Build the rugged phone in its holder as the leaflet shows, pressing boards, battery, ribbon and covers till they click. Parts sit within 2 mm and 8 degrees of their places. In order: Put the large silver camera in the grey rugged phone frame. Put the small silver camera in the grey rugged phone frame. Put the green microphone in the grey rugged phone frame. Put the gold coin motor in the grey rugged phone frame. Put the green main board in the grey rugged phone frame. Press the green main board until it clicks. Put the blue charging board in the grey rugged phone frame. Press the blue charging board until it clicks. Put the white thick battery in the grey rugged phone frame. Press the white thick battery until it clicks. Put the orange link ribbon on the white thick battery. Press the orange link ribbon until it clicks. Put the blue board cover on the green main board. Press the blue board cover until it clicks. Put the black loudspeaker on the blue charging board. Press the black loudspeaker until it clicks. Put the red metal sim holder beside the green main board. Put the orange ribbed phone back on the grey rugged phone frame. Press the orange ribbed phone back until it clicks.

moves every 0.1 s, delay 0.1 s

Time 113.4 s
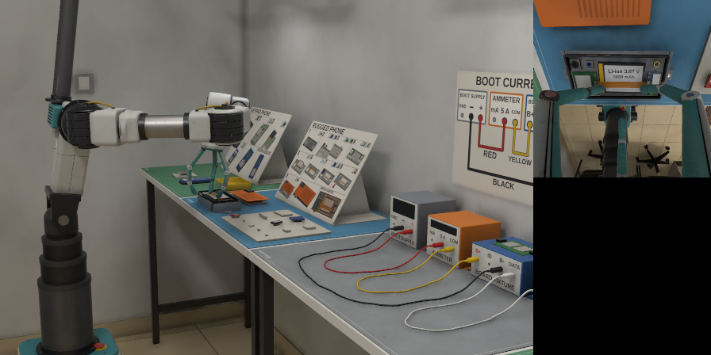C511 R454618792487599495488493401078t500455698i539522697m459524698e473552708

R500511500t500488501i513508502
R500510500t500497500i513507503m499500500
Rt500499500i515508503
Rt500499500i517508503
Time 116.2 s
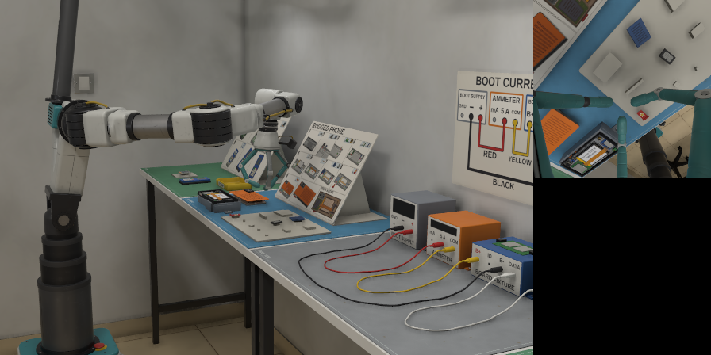C511 R504614757494600499420495440029t500478664i518510665m483510664e466549679

R545530467500522496500
R536533473500518497500
R524528482500512498500
R515520488500508498500
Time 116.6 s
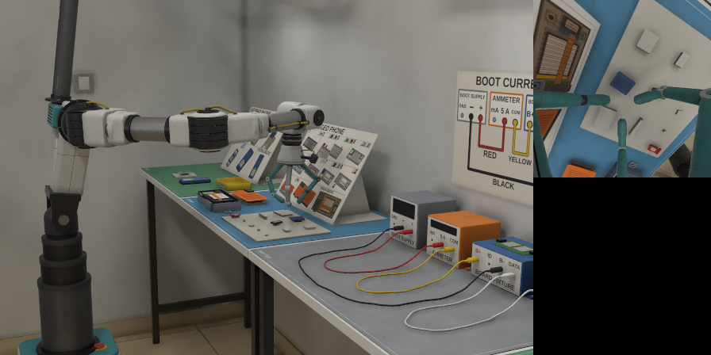C511 R522624744498600500406498466043t500472667i524514667m476514668e465552676

R507510495
hold
hold
hold
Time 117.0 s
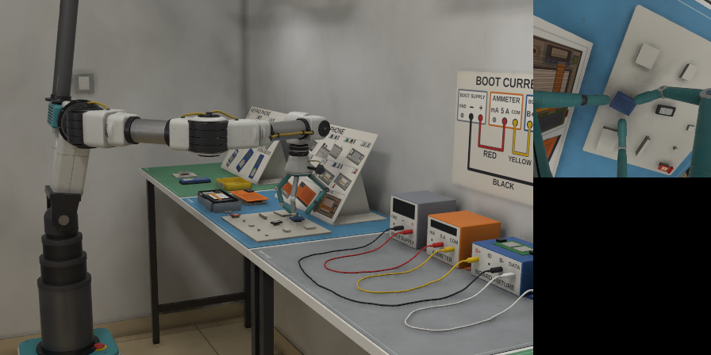C511 R526629740499600500404499473043t500472667i524514667m476514668e465554676

R498503501
R498506501
R498508500
R499506500500500499500
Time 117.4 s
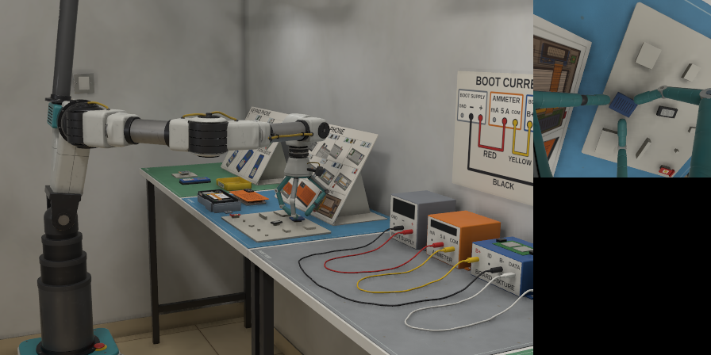C511 R526631740499600500404500473043t500472667i524514667m476514668e464555675

hold
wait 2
Rt500503500i498499500m502498500
Rt500505500i496498500m504497500
Ri496498500m504497500
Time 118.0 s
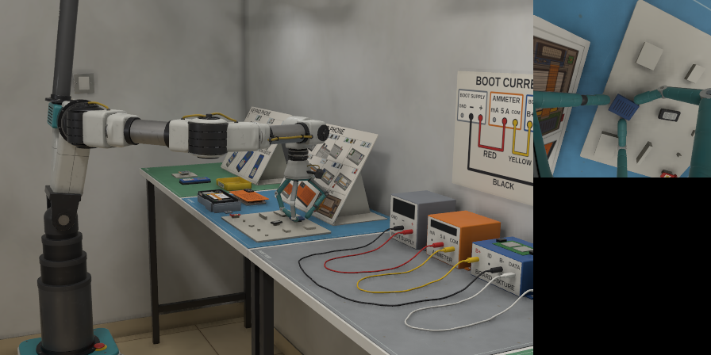C511 R526633740500600500404500473042t500473667i524513667m476514668e464556675

Rt500505500i496498500m505498500
Rt500505500i500500501m501500500
Rt500501500
R498499501t500501499i496498498m504498498
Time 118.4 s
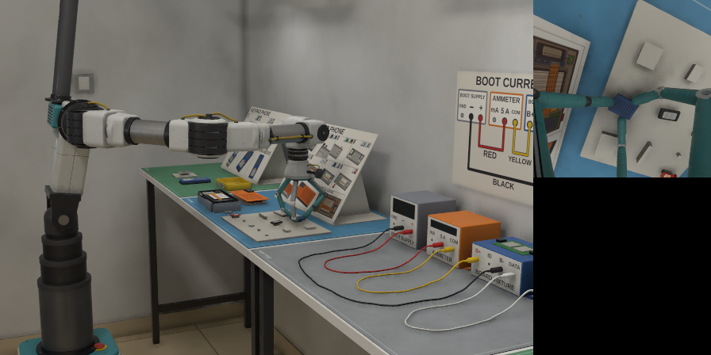C511 R526633740500600500404500473033t500479667i521512668m479511668e464556675

Rt500502498i493497496m506496496
Rm506497497
R499496501
R499493501i494498498
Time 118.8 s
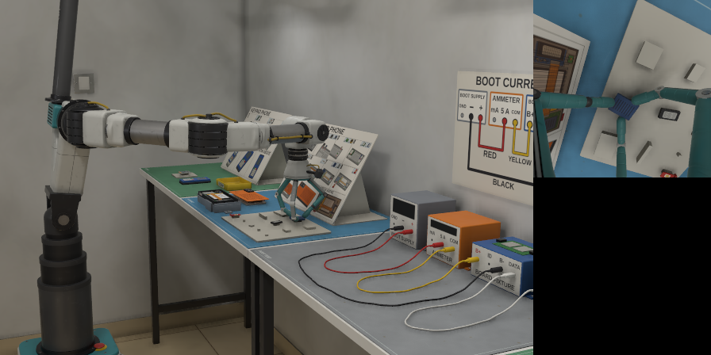C511 R526633740500600500404500473031t500481666i521511667m479510667e464556675

R499488501
R498484500
R498484500
R498486500
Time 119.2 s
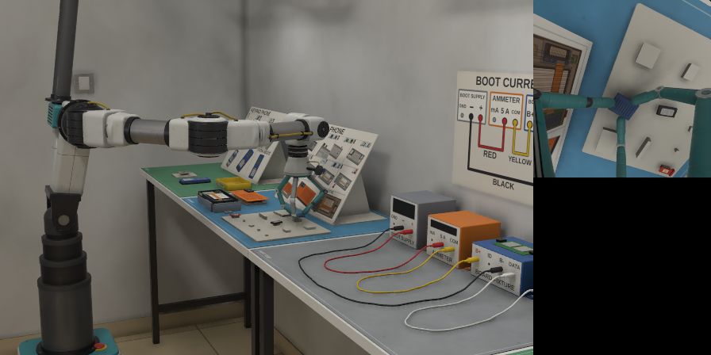C511 R526629740500600500404500473031t500481666i521511667m479510667e464555675

R499491501
hold
hold
hold
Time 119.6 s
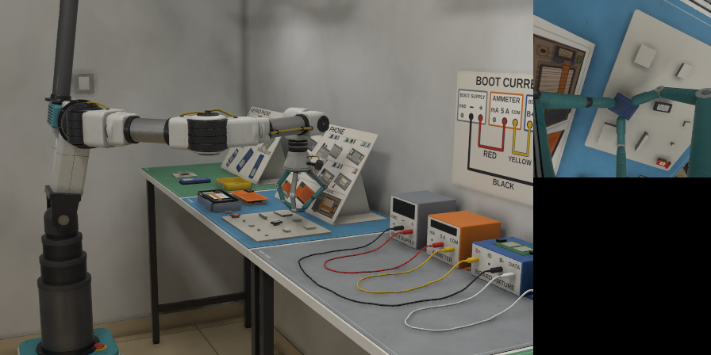C511 R526626740500600500404500473031t500481666i521511667m479510667e464553675

R495492503
R492487507
R485485514
R478487520500499500500
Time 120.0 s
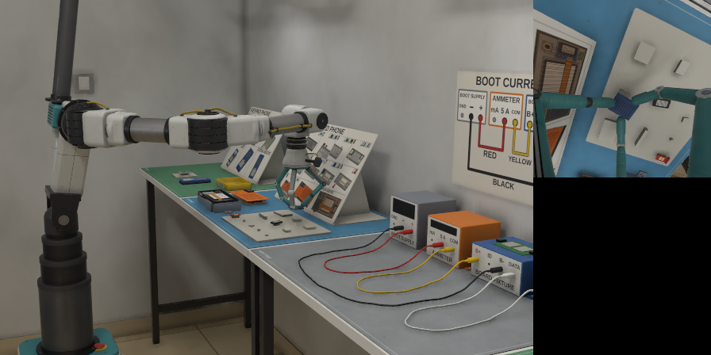C511 R525624742500600500404501473031t500481666i521511667m479510667e464553675

R470492528501498500500
R463496535501498500500
R454498543501497501500e504499509
R448499549501497501500e506499514
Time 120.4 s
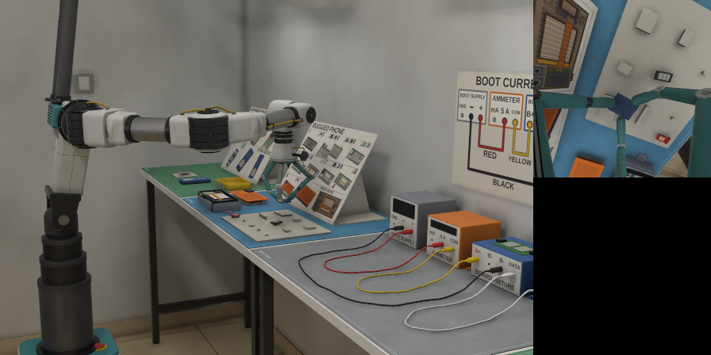C511 R514621752501600501404501471031t500481666i521511667m479510667e465552676

R443499554502497501500e508500520
R441498556502497500500e509501524
R440498557502496501500e510502530
R440498557502496501500e511502536
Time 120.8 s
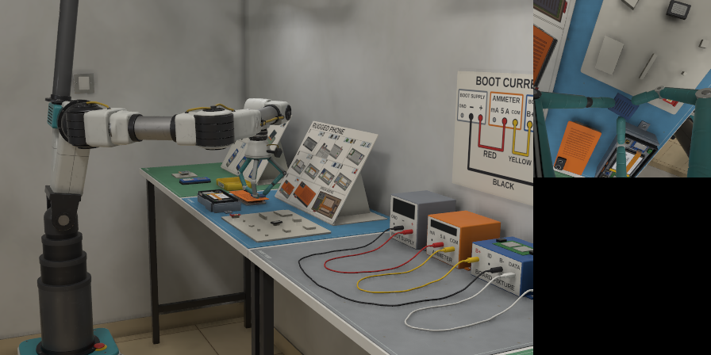C511 R494621772501600503406502467031t500481666i521511667m479510667e468551683

R440499557503497501500e510502539
R440499556503497500500
R443499553502497500500
R448499548502497500500
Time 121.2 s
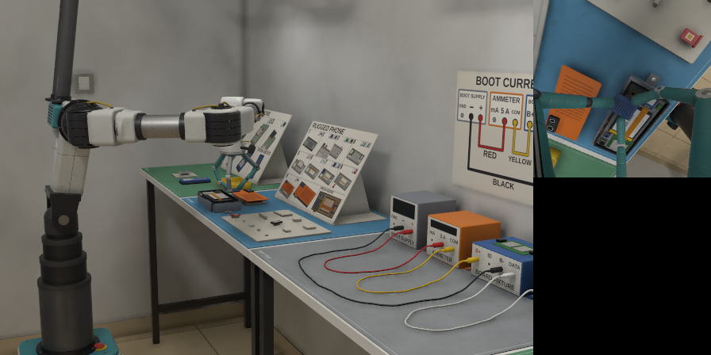C511 R473621793500600506407502463031t500481666i521511667m479510667e472551698

R456499541502497501500
R463500534
R471503526
R479507519501499500500
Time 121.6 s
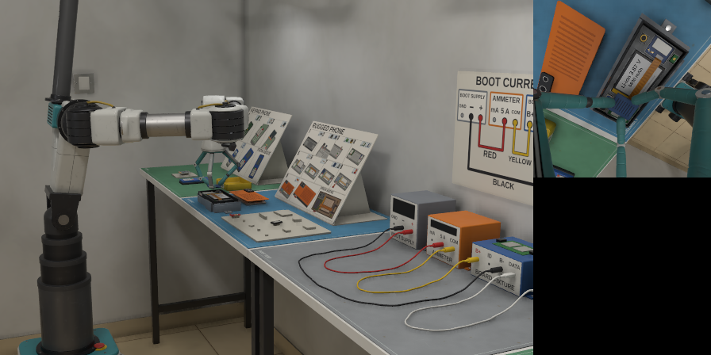C511 R458621808499600507408502460031t500481666i521511667m479510667e473552714

R487509512
R493510506
R496507502
hold
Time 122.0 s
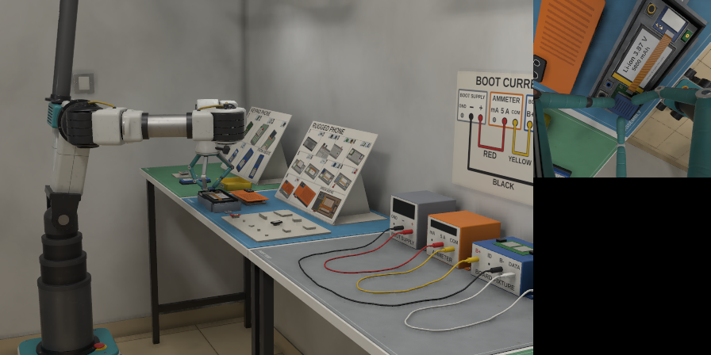C511 R453625812499600508409503460031t500481666i521511667m479510667e473553719

R499500500
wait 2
R500501501
R500502500
R500503500
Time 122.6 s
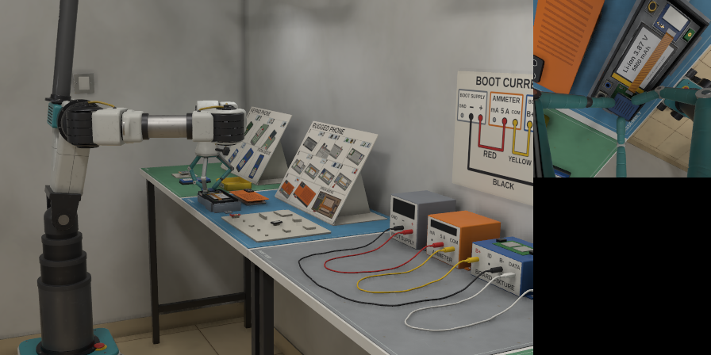C511 R453626812499600508409503460031t500481666i521511667m479510667e473554719

R499503500
hold
hold
hold
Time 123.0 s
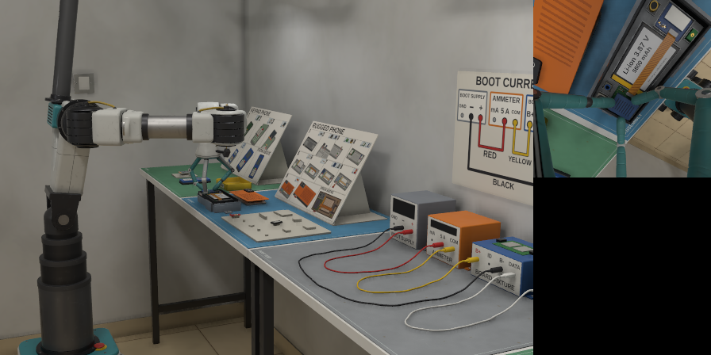C511 R454627812499600508409503460031t500481666i521511667m479510667e473555719

Ri497499499m503499499
Rt500501500i499500500m500500501
Rt500499500i501501500m499501500
Rt500498500i502501500m498501500
Rt500497500
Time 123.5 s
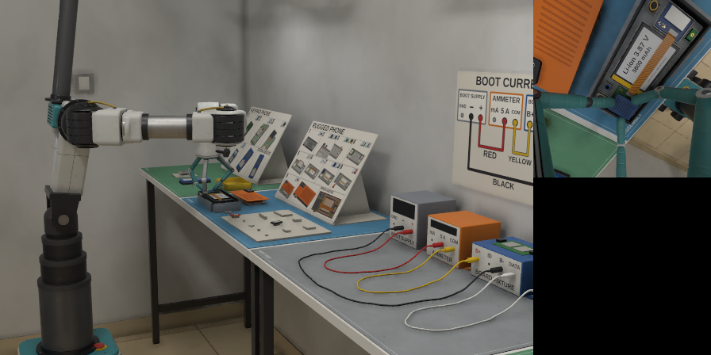C511 R454627812499600508409503460031t500481666i521511667m479510668e473555719

hold
Ri502501501
Ri502502501
R499497501
R499494501i502502501
R499491501
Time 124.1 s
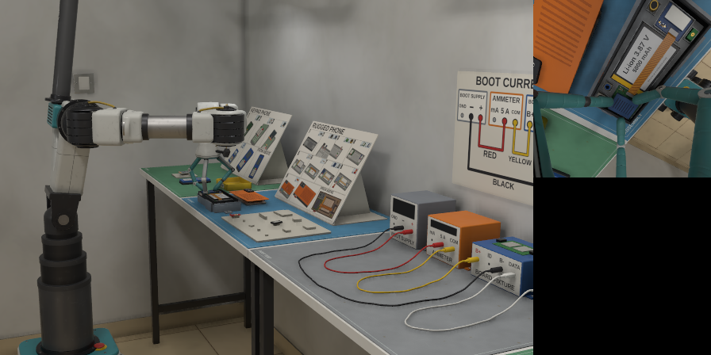C511 R454627812499600508409503460036t500478666i523512667m477511667e473555719

R499490500t500498501i499499500m500501500
R499491500t500497501i498499500
R499494500m500502500
hold
